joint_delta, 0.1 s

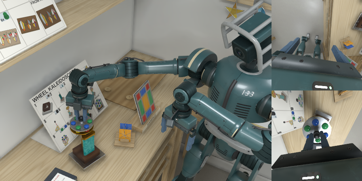R joints 75 50 -54 62 70 -106 150, 549 -443 232, 0 1 -100, -59 81 0, 23. L joints 103 8 -81 87 -77 102 -99, 415 -31 339, 0 0 -100, 0 -100 0, 110. Torso joints 454. Base. Camera 1119 415 1145, -58 -55 -60, -72 69 6

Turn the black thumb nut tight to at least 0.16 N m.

R493494513500485493636495 B500500500
